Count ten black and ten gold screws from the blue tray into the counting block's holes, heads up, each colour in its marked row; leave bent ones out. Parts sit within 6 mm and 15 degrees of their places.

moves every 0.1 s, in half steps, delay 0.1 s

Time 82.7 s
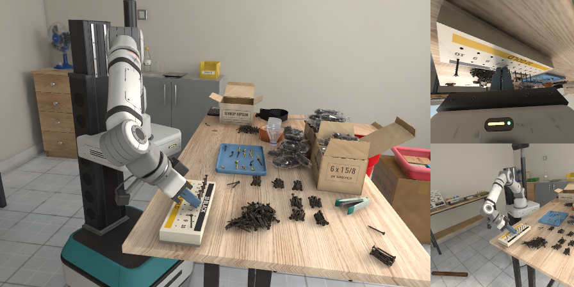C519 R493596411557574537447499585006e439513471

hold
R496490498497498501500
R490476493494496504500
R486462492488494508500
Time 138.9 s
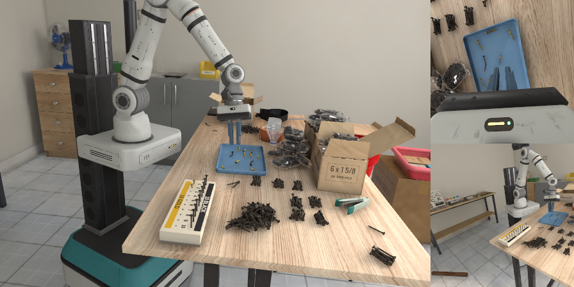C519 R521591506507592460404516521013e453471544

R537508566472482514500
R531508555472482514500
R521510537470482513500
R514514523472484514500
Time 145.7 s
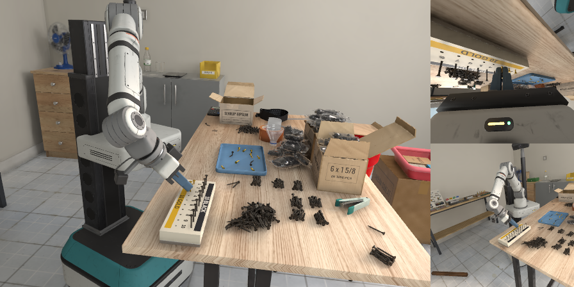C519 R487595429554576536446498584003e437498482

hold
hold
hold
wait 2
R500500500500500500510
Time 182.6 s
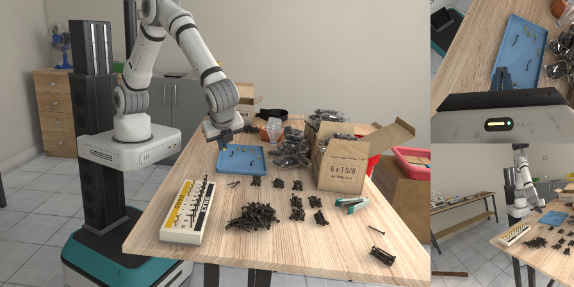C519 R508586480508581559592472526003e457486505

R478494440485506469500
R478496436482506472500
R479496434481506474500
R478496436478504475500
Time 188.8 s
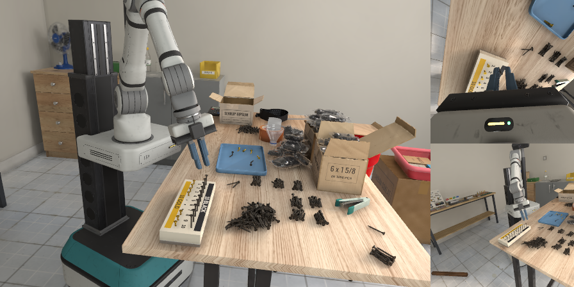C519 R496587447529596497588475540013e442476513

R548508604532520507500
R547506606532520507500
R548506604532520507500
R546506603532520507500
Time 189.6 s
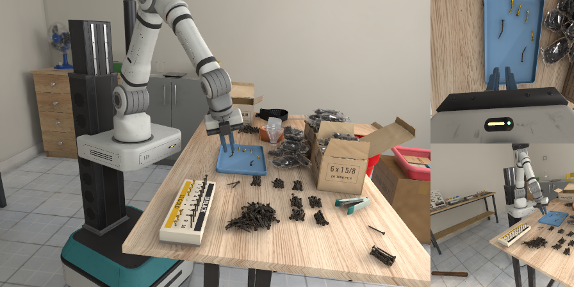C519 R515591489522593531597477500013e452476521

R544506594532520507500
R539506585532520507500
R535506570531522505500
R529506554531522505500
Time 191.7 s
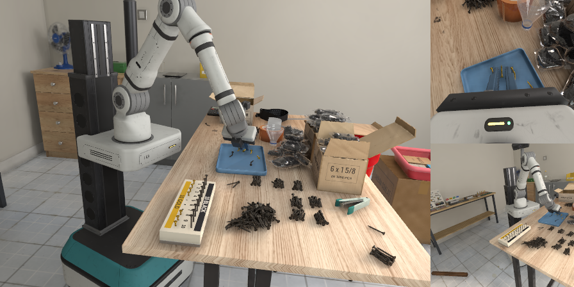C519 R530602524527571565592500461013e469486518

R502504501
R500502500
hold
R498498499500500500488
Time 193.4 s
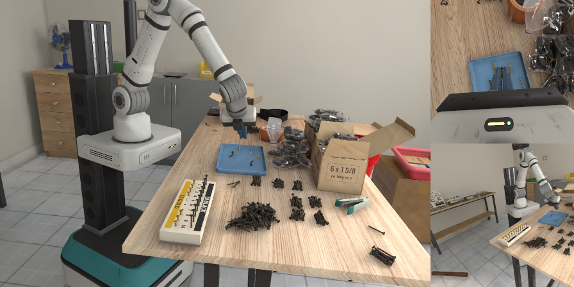C519 R527589518523583551597486478003e458476527

R456494396470480493500
R454496390470478493500
R455496389468478493500
R454496390468480493500
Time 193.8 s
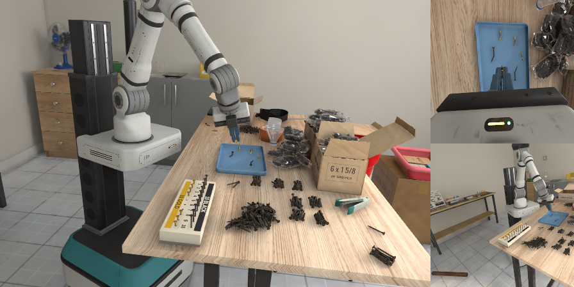C519 R519586498522591535598478496003e452475525

R454498390468480493500
R455498389469480491500
R453496388469480491500
R452496390468480493500
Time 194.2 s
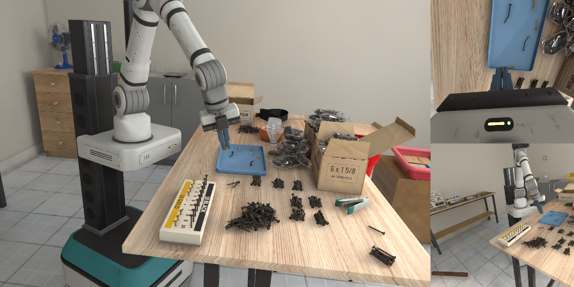C519 R510585475524595518595473516003e447475521

R455496389468478493500
R455498389468478493500
R455498389469480491500
R455496389469480491500
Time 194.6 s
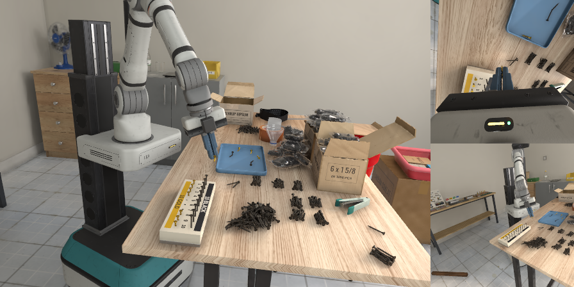C519 R501585452528596501590473536003e443476516

R455496389468480493500
R457496389468480493500
R460496397469480491500
R463500405469480491500
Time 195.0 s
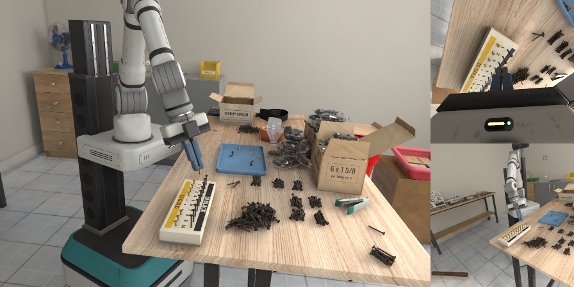C519 R492584429535593485581478554003e440478509

R469506421469480491500
R477516438469480491500
R486526457469478491500
R491536472469480491500
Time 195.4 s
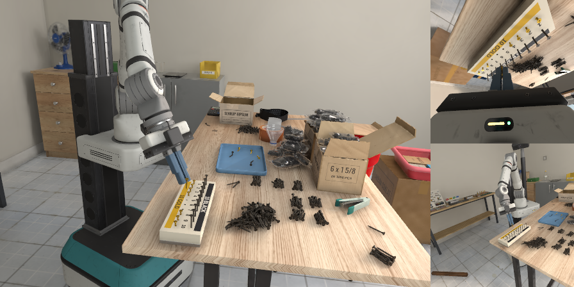C519 R485585413543586472571486569003e436482501

R496532485473484492500
R497522492478488495500
R501510498487492499500
R500504500
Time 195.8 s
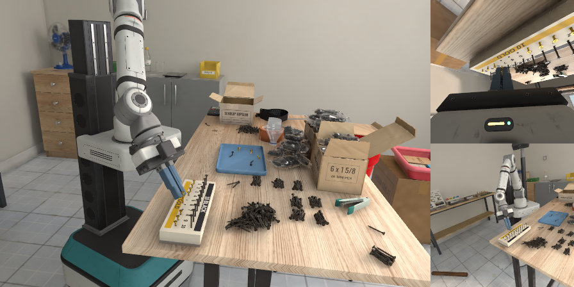C519 R484591408551577463562496578003e435484497

hold
hold
R502502501
R502504501497500501500
R500508500
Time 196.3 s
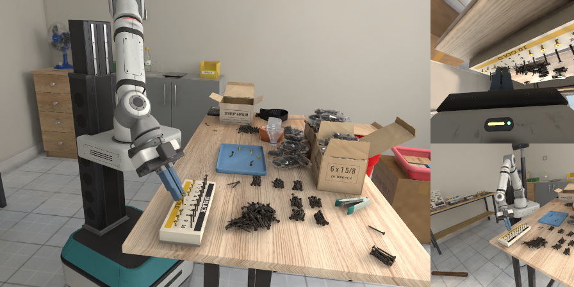C519 R484592409552577462561498579003e435484497

R500512500
R500514500
R500514500
R500512500
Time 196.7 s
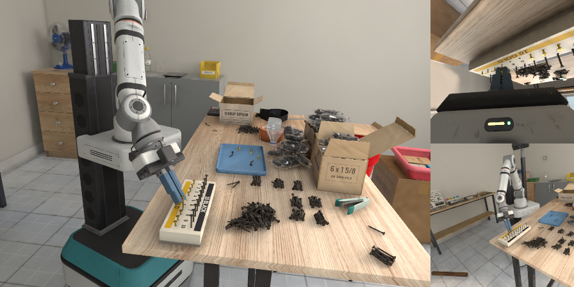C519 R484594409551577461561499579003e435485496

R500510500
hold
R500502500
hold
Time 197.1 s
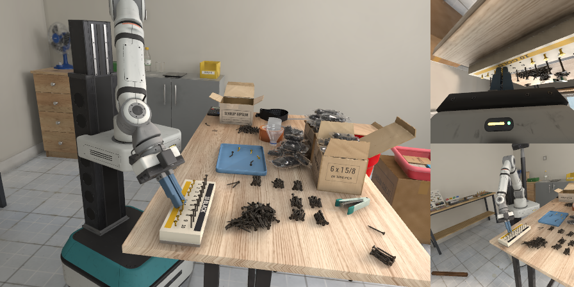C519 R484596409551577461561499579003e436486495

hold
R500500500500498500510
hold
R500500500500500500500
hold
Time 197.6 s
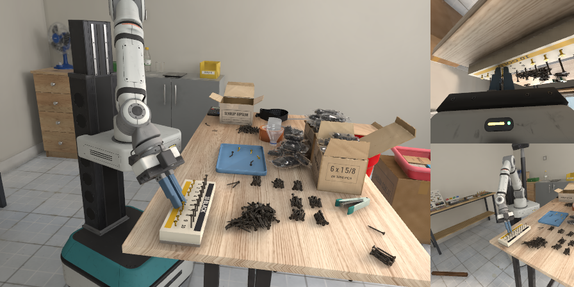C519 R484597409551577462561499580010e436486495

hold
hold
R498490504
R493476506498502499500
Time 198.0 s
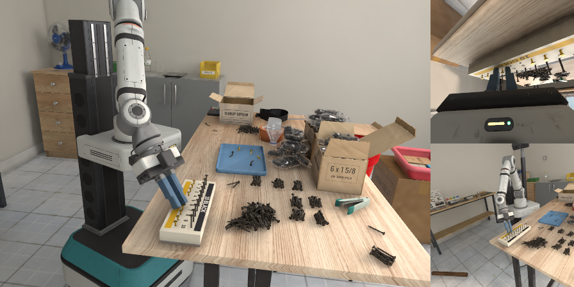C519 R484597409551577461561499579013e436486495

R489458510501504494500
R485446515507510488500
R489446521514512484500
R496456529519512482500
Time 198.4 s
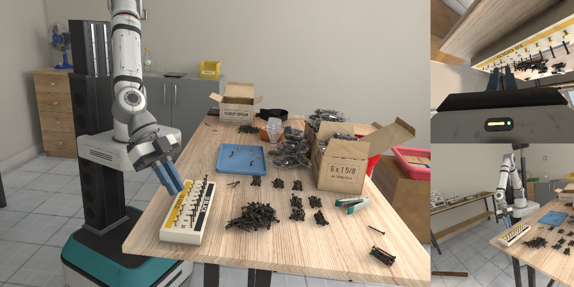C519 R481588411554575461565494576013e433482500

R512474538525510483500
R527488549531508485500
R540500559532504488500
R546506568533502490500
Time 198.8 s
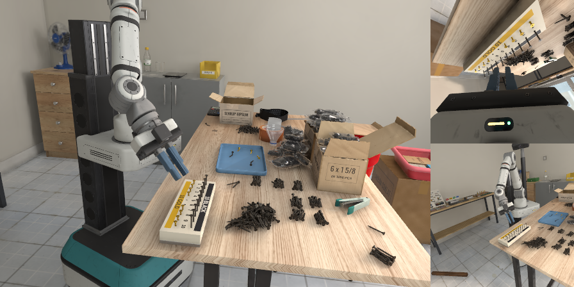C519 R485583420560575470568473568013e432479505

R549506572534500493500
R550506574536500494500
R549508572537498496500
R549508572536498498500
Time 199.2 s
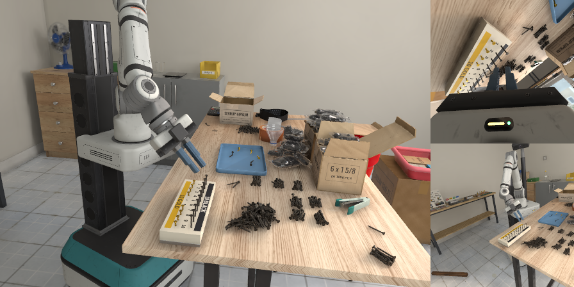C519 R495584434563576488567454559013e435478507

R549506572535498500500
R549506574533498504500
R548506571534498506500
R548506569534496508500
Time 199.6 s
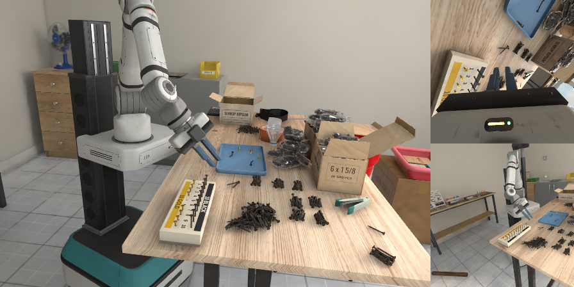C519 R505586449562578507567442547013e439478508

R548506571533496510500
R549506572532496512500
R549506572531496514500
R548506569530496517500
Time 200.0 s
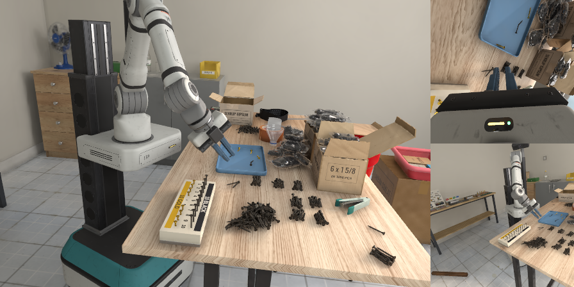C519 R515587464556578527571438534013e445480508

R548506569527496518500
R548504569525494522500
R548506571525494524500
R550506570522494525500
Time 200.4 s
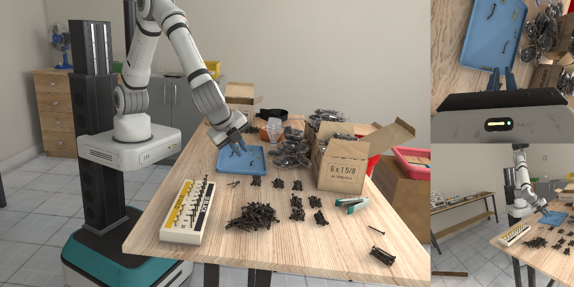C519 R525588478543579543578443525013e454482509

R548506569518494528500
R546506564518496530500
R540506559515498531500
R536504548511500531500
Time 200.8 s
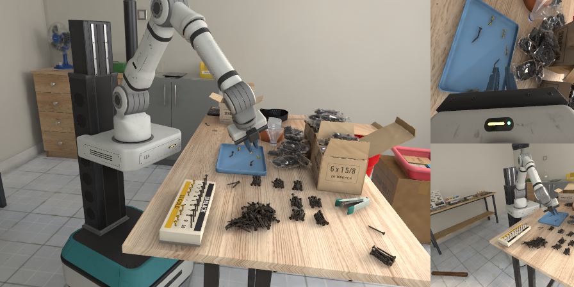C519 R534590492525580555588457521013e464486510

R529504539508502532500
R521506527507506534500
R512514516506510536500
R508522508504510535500
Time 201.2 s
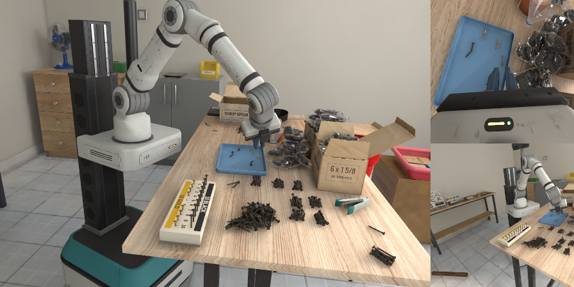C519 R540591499508580559596478517013e473491512

R504526502503510532500
R503522499501510527500
R500514500501506518500
R500506500
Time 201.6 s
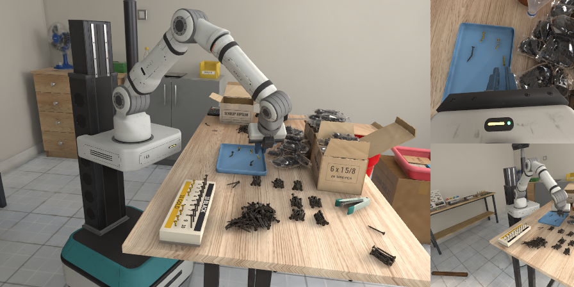C519 R541596500495580560600499510013e480498510

hold
R500500500500500500500
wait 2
R499502508
R499506517
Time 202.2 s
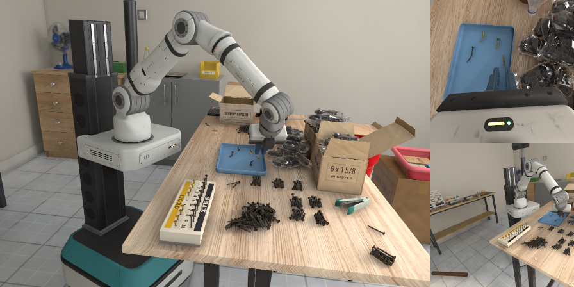C519 R541596500494579561600501509013e481499510

R499512528
R501518533
R501522533
R501522527
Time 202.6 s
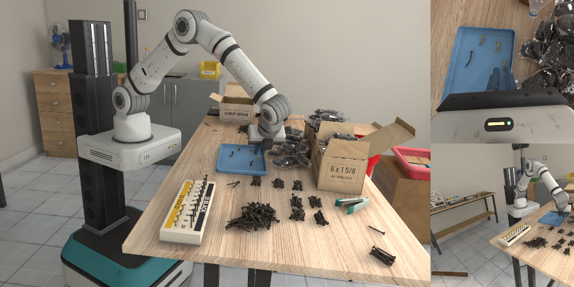C519 R540599505494579561600501509013e481498512

R499520517
R498514510
R498508504
hold
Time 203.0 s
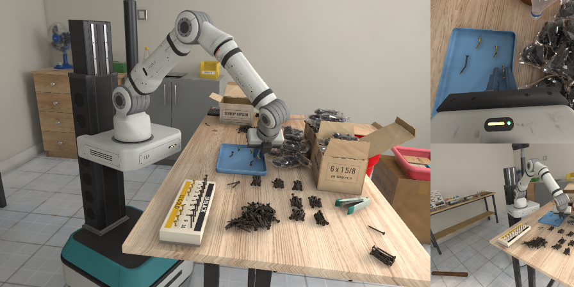C519 R540603509494579561600501509013e483499513

hold
R500500500500500500488
hold
hold
hold
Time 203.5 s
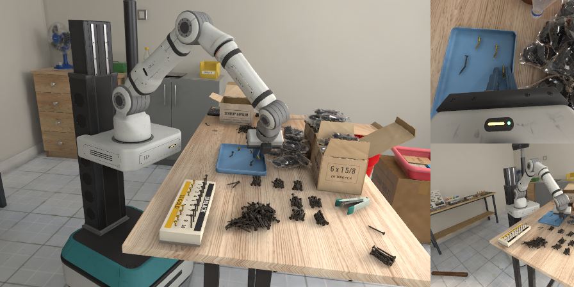C519 R540603509494579561600501509010e483499513

hold
hold
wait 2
R499484502495498496500
R497466501490494493500
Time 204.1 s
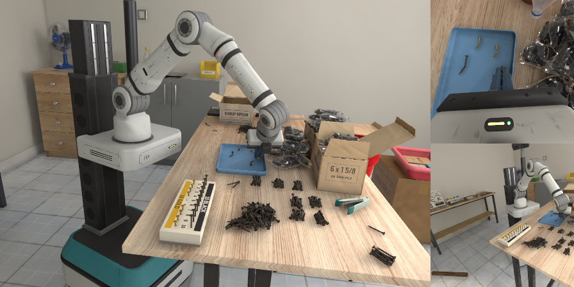C519 R540603509494579561600501509002e483499513

R495446496481490488500
R490438487476486485500
R479442469473482482500
R467454451473482482500
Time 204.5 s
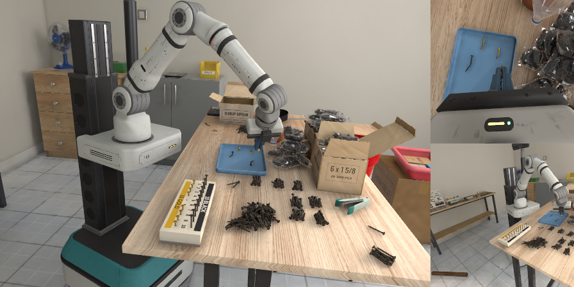C519 R539594508497586551599494516002e476491518

R455474428473482482500
R446486413472482484500
R441492404472484484500
R440494402471484481500
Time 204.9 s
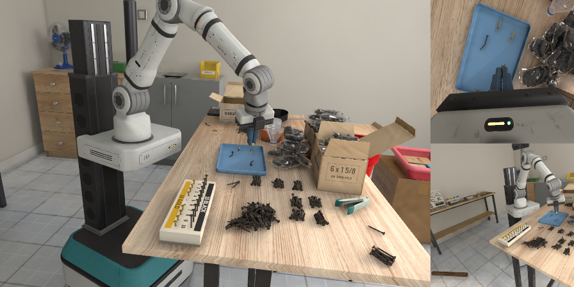C519 R531587494503594534594486531002e466483521

R439494401471484481500
R439494399470482483500
R439496399472482484500
R441496400473482482500
